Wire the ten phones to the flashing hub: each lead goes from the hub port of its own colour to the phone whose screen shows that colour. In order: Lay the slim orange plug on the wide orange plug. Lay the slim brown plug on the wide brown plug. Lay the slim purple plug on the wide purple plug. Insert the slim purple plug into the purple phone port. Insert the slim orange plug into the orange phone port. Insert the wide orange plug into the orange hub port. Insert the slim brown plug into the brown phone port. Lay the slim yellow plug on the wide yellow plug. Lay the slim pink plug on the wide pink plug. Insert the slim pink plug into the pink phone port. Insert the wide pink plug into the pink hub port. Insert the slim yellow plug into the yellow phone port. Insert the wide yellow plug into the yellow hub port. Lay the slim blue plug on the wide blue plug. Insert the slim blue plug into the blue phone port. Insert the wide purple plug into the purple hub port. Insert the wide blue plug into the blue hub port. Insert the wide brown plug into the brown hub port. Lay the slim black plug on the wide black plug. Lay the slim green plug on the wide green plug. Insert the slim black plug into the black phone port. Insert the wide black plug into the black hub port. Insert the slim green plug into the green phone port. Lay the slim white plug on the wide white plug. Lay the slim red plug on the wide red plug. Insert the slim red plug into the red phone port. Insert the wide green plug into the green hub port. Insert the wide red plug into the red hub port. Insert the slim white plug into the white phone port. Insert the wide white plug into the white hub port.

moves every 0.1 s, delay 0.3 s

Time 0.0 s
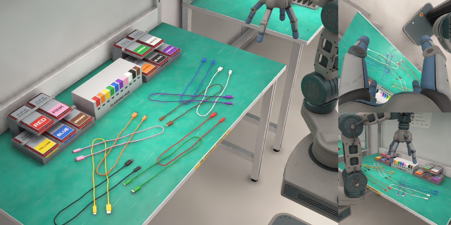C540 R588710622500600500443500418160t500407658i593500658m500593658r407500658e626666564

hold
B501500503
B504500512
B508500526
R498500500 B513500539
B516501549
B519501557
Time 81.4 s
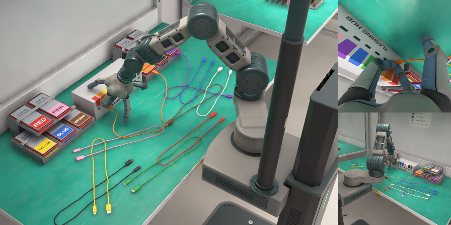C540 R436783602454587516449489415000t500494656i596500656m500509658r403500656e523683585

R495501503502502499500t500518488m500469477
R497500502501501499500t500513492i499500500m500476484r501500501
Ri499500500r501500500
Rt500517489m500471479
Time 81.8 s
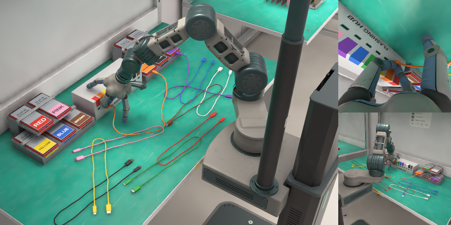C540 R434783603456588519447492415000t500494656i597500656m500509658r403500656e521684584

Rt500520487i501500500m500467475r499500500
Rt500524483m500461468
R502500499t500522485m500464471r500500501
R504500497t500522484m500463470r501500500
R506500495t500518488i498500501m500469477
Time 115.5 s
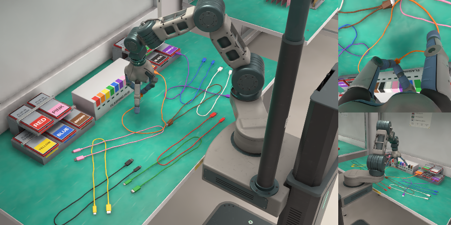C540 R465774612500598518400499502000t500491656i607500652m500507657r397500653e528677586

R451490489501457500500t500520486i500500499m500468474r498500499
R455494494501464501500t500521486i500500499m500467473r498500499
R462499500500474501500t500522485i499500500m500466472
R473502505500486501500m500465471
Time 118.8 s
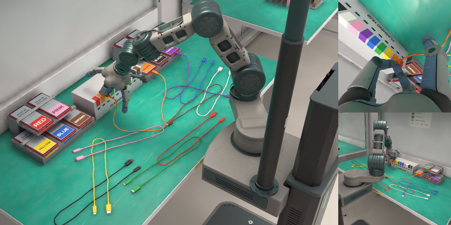C540 R438769600458586528444500417000t500491656i597500656m500507656r403500656e527677579

R500520501i502500499r498500499
R498512501r498500499
R499505500
hold
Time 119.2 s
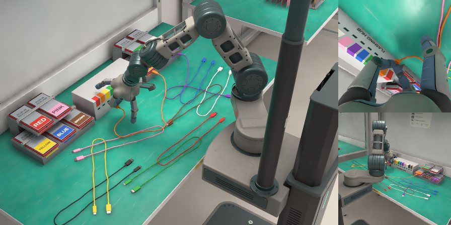C540 R444778595460588527443500418000t500491656i595500657m500507657r406500657e527678577

R500501500
hold
R500500500
hold
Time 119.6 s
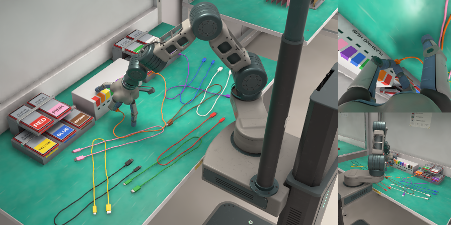C540 R444782596461588527444500417000t500491656i596500656m500507656r404500656e525680577

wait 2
R490500506499499501500
R481501512498498502500
R482502513498499502500
R488501509498499502500
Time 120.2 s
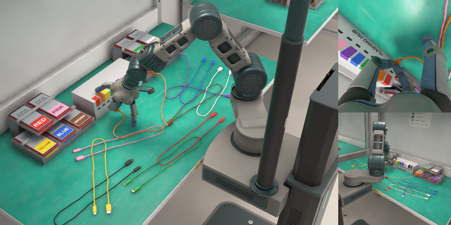C540 R444783596461588527444500417000t500491656i596500656m500507656r404500656e525680577

R492499506t500515491i501500499m500477483r499500500
R494499504
hold
Rt500513493m500479486
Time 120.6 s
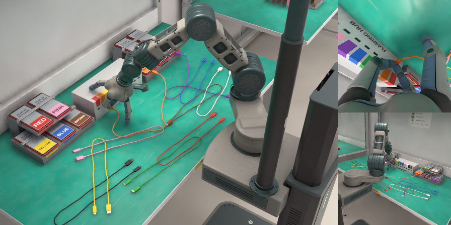C540 R437783600458588523445496416000t500491656i596500656m500507656r404500656e521682581

hold
hold
R499500501t500513492
hold
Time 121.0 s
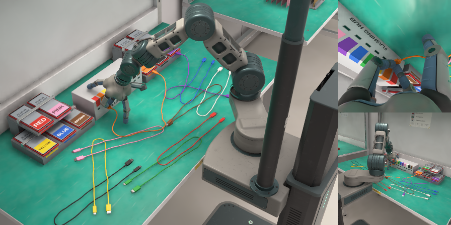C540 R436783601458588523445496416000t500491656i597500655m500507656r402500656e520682581

R498500501m500478485
R498501501t500517489m500473480
R498501501t500520487m500469476
R499500501t500517489i499500501m500472480r501500500
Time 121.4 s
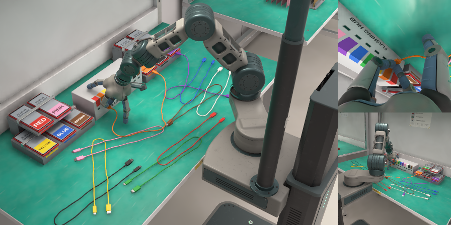C540 R435783601458588523445496416000t500491656i597500655m500507656r402500656e520682581

Rt500520487m500469476
Rt500523484m500465471
Rt500523483m500464469
Rt500524483m500463468
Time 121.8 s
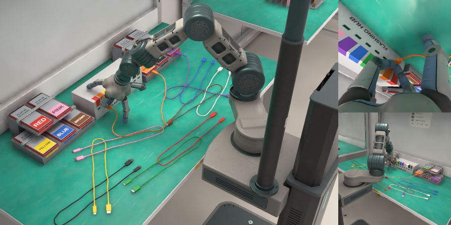C540 R435783601458588523445496416000t500491656i597500656m500507657r403500656e520683581

Rt500526480m500460463
Rt500528478m500458459
Ri501500500
Rr499500500
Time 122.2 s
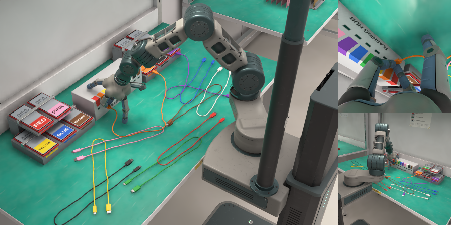C540 R435783601458588523445496416000t500491656i597500656m500507657r404500656e520683581

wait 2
R498500502
R496500503i501500499
R495500504
R495500504500500501500
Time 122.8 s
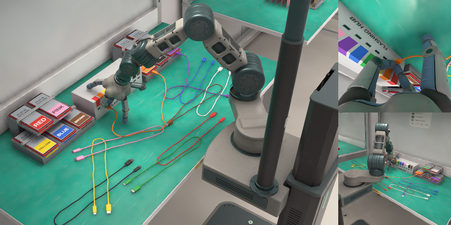C540 R435783601458588523445496416000t500491656i598500656m500507657r402500656e520683581

R495500504i499500500
hold
hold
R496500504497498503500
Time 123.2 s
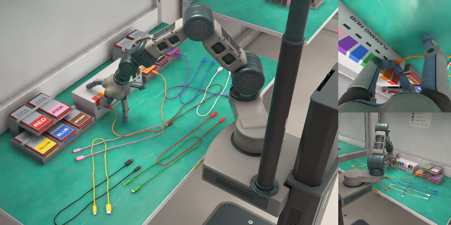C540 R434783602458588523446496416000t500491655i598500655m500507657r402500656e519683582

R496500505495497505500
hold
R496500503499499503500
hold
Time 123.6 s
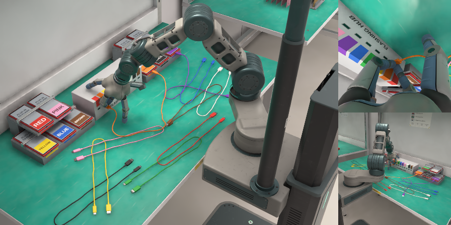C540 R434783602457588520447494416000t500491655i597500656m500507657r402500656e520683583

hold
R495500502505503498500
R494500501508505495500
R494500501507505496500
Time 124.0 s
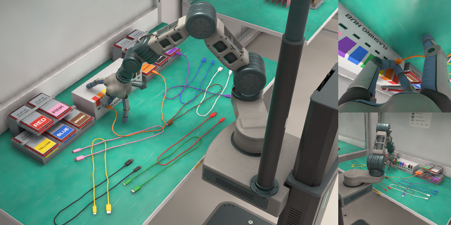C540 R435783602454587516449489415000t500492655i597500656m500508657r402500656e521683585

hold
hold
hold
R497500505494496506500
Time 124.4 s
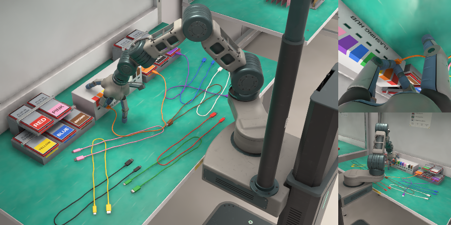C540 R434783601460588525445498417000t500491655i597500656m500507657r402500656e518683581

R498500507489492510500
R499500505491494508500
R499500502
hold
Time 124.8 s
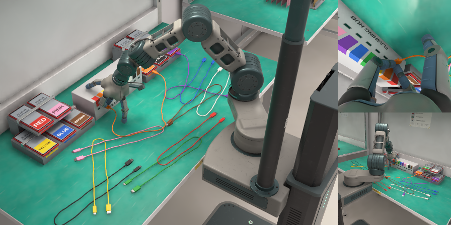C540 R434783602458588522446495416000t500491655i597500656m500507657r402500656e519683582

hold
R500500500500500500500
hold
hold
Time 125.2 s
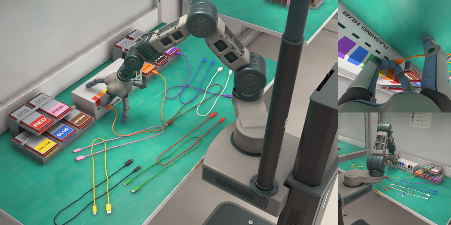C540 R434783603451587512451485414000t500492655i597500656m500508657r402500656e522683587

hold
Rt500526481i502500499m500459462r499500499
R499500500t500516489i511500495m500472478r490500494
Rt500501499i520500488m500495495r479500487
Rt500493502i519500487m500508500r481500488
Rt500492503i517500487m500509501r486500490
R500500500r490500492
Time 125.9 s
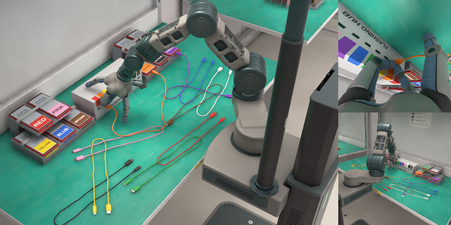C540 R434783603452587512451485414000t500491655i603500653m500508657r397500653e522683586

Rt500496501m500504501
Rt500497501
R500500501t500497501
hold
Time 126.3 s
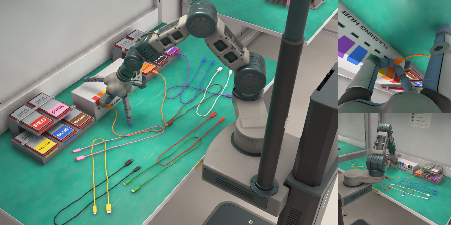C540 R434783603451587512451485414010t500486657i622500640m500515657r380500641e522683586

R500499501
hold
R500500500t500498501
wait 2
R506500495506504493500
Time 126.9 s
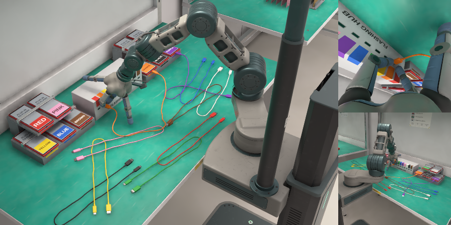C540 R434783603451587512451485414013t500484657i624500638m500516657r376500638e522683586

R511499489511508487500
R512499485508506490500t500501500
R511501490
R509505497t500502499
R503509498
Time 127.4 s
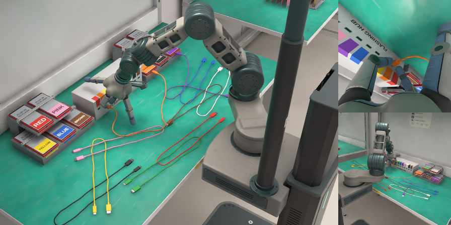C540 R436783601460589521445496416015t500482658i624500638m500516657r376500638e520682582

R499510498
R499507500t500503500m500496500
R500503500t500507497i498500502m500489495r501500501
Rt500502500i501500500m500497500r501500500
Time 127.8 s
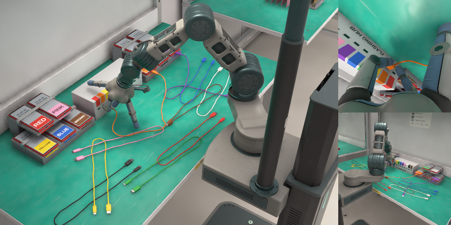C540 R440785598464590525444500417013t500484657i624500638m500516657r376500638e520681579

Rt500508496i498500502m500487493r502500501
Rt500513492i495500504m500480487r506500505
Rt500514492i493500506m500480487r507500505
Rt500512494i493500505m500482489r507500505
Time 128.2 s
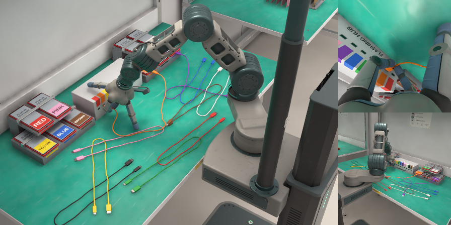C540 R440786598464590525444500417003t500488656i623500639m500511656r377500639e519682579

Rt500511494i493500505r507500505
Ri493500505m500483490r506500504
Rt500510494i493500505m500484490r506500504
Rt500509495i493500505m500486492r506500504
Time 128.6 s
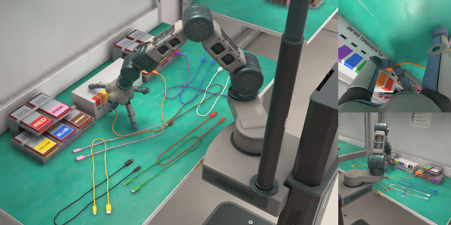C540 R440786598464590524444500417000t500490656i616500645m500509655r384500644e519682579

Rt500508495i493500505m500487492
Rt500508496i493500504m500488493r505500503
Rt500507496r505500503
R499500501t500508496i496500502
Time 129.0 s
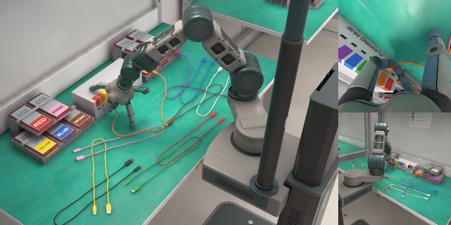C540 R440786598464590524444500417000t500490656i609500650m500509655r391500649e519682579

R497500503i495500503
R495500504i495500503r505500503
R493500505
R492500506i498500501
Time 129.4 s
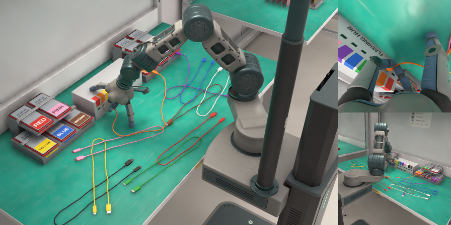C540 R439786598464590524444500417000t500490656i604500653m500509655r393500650e519682579

R490501507r505500503
R489501508
R488500509
Ri499500500r505500503
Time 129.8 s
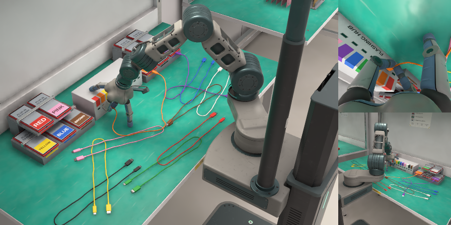C540 R439786599464590524444500417000t500490656i600500655m500509655r395500651e518683579

hold
hold
R493500506t500507496i502500499m500489493r504500502
R494499505t500502499i512500493m500496498r496500498
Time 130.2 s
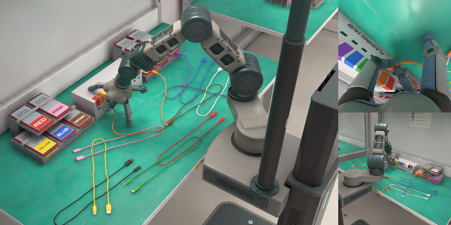C540 R438786599464590524444500417000t500490656i600500655m500509655r394500651e517683580

R496499504t500496501i515500491m500503501r489500493
R497499502t500494502i514500491m500506502
R499498501t500494502i514500490m500507502r487500490
R501496500t500495502i511500491m500507503r490500492
R503487498t500499501i508500493
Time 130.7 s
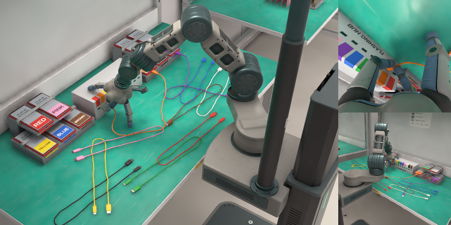C540 R438786599464590525444500417001t500490655i605500652m500510655r392500650e517683580

R505476497499500498500t500494500m500508501
R510470493495500492500m500506500
R514472490490500485500
R513480490489500484500
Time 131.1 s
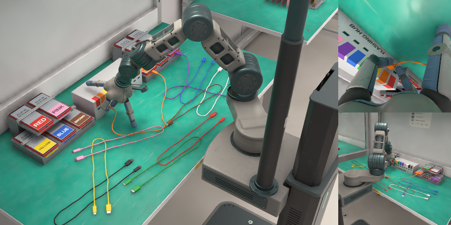C540 R438785599464590525444500417014t500483658i621500641m500517657r378500640e519681580

R510488493491500487500
R505495496495500493500
R502498498498500497500
R500500500
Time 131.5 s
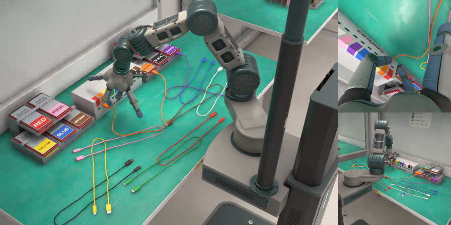C540 R444773595479597514444500417026t500478657i624500638m500523658r376500638e522678581

hold
hold
hold
R510501499500491500500t500501500m500499500
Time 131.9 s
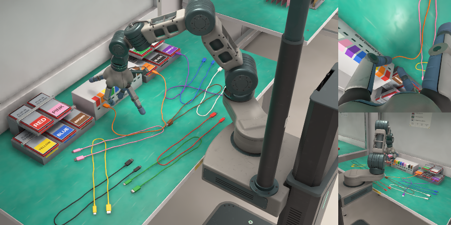C540 R445771594486598510443500417026t500478657i624500638m500523658r376500638e520678582

R521503498500482500500
R532504497499472500500
R538505495499465499500
R543506495500461499500
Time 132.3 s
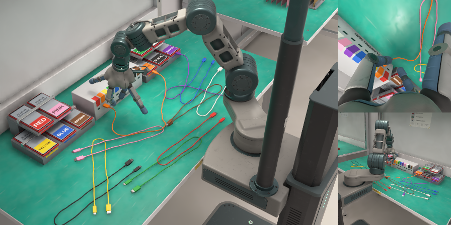C540 R448772594485598509451500413025t500478657i624500638m500523658r376500638e522677582

R545506494500459499500
R546506494500459498500
R545506495500459498500
R545506495500458498500
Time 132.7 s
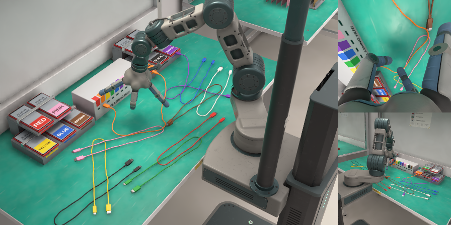C540 R464774592483599501501501400024t500479657i624500638m500522658r376500638e535673584

R544506495500460499500
R536505495500467499500
R526504496500476499500
R516503498500485499500
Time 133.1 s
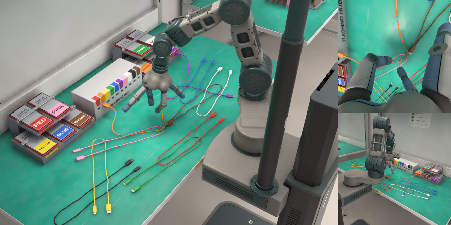C540 R484777590488599492558501419024t500479657i624500638m500522658r376500638e548670586

R509501499500491499500
R504500500
R502500500500498500500
hold
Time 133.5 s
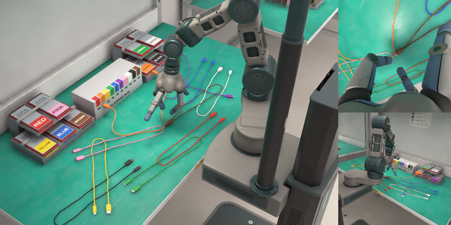C540 R494778588491599489580501440024t500479657i624500638m500522658r376500638e555669585

R500500500
hold
hold
hold
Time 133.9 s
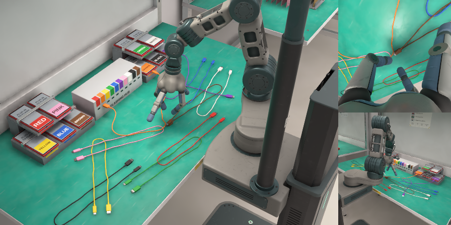C540 R495778588492599489583501444024t500479657i624500638m500522658r376500638e556669585

R504509508500499499500e498506504
R507519516
R508529517500498500500
R505534514
R503529508
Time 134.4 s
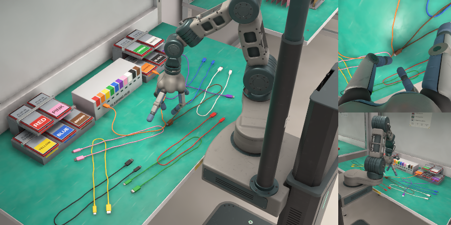C540 R495780589492599489583500445024t500479657i624500638m500522658r376500638e556670586

R502519503
R500511500
R500507500
R500503500
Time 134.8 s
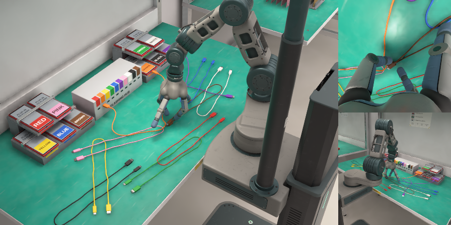C540 R498792595493599488584500446024t500479657i624500638m500522658r376500638e549674590

hold
Rt500505500m500495500
hold
Rt500505500m500494500
